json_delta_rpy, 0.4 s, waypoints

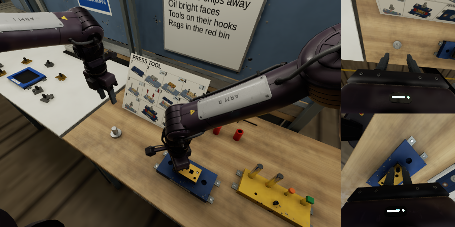R 391 42 78, 0 0 -100, 88 47 0, 21. L 553 349 222, 0 0 -100, -34 -94 0, 49. Base. Camera 134 17 667, 65 12 -75, 18 -98 0

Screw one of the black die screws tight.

{"right": {"position": {"x": 0.1, "y": -0.1, "z": 0.9}, "rotation": {"roll": 0.0, "pitch": 0.1, "yaw": 29.5}, "grip": 0.00}, "left": {"position": {"x": 0.1, "y": 0.2, "z": 0.3}, "rotation": {"roll": 0.3, "pitch": 0.1, "yaw": 0.2}}, "base": {"forward": 0.1, "left": -0.2, "turn_left": 0.0}}
